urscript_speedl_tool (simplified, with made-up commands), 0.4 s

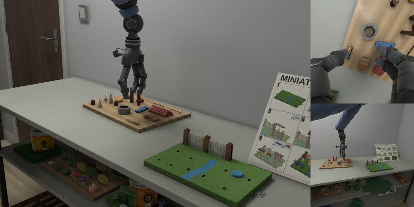R -87 350 1275, -2 100 3, 47 -1 88, 63, tips 0 -43 177, 15 42 178, -15 42 178. Base. Camera 475, 1 30 95, 100 -2 0

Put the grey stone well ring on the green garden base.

speedl(in_tool([0.104, 0.044, 0.079, 0.04, -0.07, -0.05]), a=5)
rq_move(151)
set_thumb([0.000, 0.000, 0.000])
set_index([0.000, 0.000, 0.000])
set_middle([0.000, 0.000, 0.000])
set_base([0.000, 0.000, 0.000])
